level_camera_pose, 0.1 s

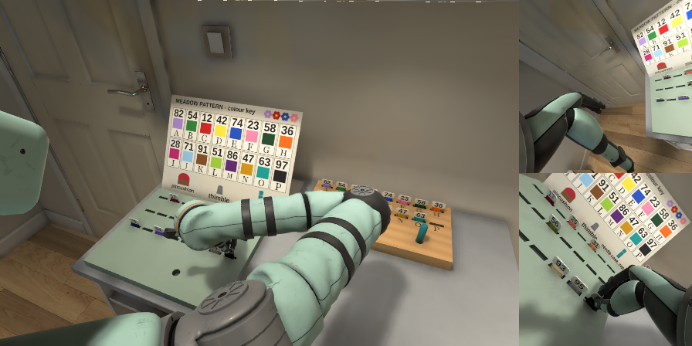R -105 585 503, 0 100 0, 40 0 92, 0, tips 13 34 104, 19 44 105, 6 43 105. L -454 295 443, 0 100 0, 36 0 -93, 81, tips 13 10 103, 18 -89 104, 3 -90 105. Base. Camera 639, -3 59 81, 100 5 0
R474646376500600500540500592000t500500500i500500500m500500500 L386574361500600500536500407081t500500500i500500500m500500500 B500500500

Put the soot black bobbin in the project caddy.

R474639376t502516493i499493497m499492495
